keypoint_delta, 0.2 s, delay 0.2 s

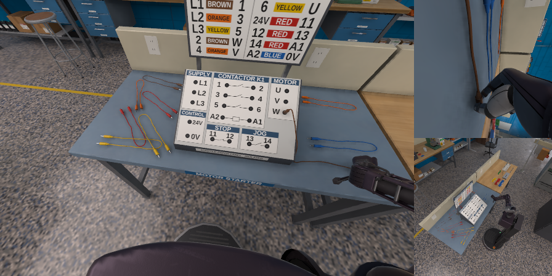R 620 574 244, 71 68 -16, 26 -6 96, 1, tips 11 30 104, 13 49 106, 5 37 55, -8 34 50, -18 33 45. Base. Head 6 55. Camera 584, 0 82 58, 100 0 0

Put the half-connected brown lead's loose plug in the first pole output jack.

R475418517476525515471526507t502512496i503485494m500501497r500501498l500501498 B500500500
